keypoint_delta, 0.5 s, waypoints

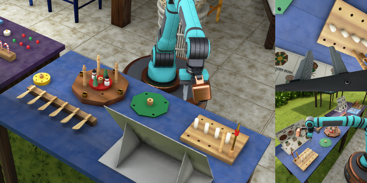R 263 1032 1281, 0 100 -8, 100 1 5, 34. Camera 1230, 3 62 78, 100 -5 0

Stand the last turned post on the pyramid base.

R626516380502500492502499492
